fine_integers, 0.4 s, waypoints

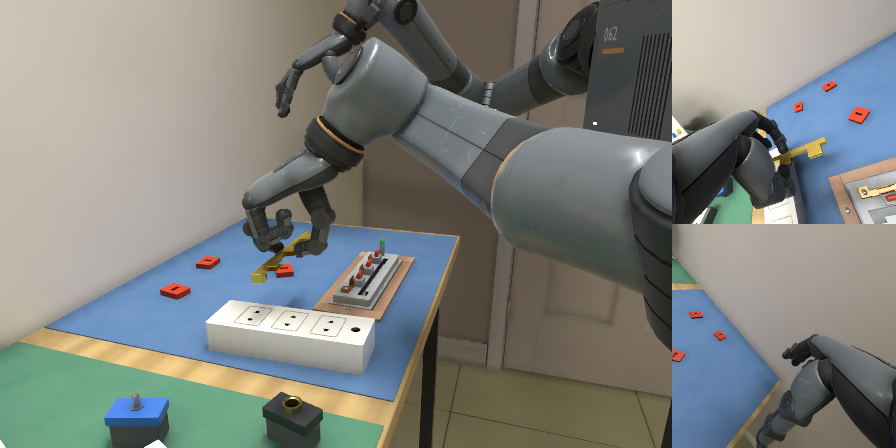R 533 -289 228, 0 0 -100, 100 0 0, 96, tips 17 -13 122, 29 106 123, 6 107 125, -18 107 121. L 527 86 87, -1 -4 -100, -100 4 1, 6, tips 17 -30 107, 25 -60 109, 6 -45 64, -13 -42 56. Base. Camera 425 622 296, 8 -95 -30, -100 -8 -1
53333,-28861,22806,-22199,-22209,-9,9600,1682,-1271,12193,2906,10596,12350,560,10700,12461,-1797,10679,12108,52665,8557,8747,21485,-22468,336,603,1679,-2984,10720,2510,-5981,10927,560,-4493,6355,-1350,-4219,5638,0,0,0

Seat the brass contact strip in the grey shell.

53329,-28858,22814,-22206,-22219,2,9600,1682,-1267,12195,2905,10594,12351,560,10698,12462,-1797,10676,12109,53440,12115,5684,21641,-22307,333,0,1821,-3483,10590,2510,-5281,10527,560,-4502,6357,-1345,-4271,5634,1,0,2
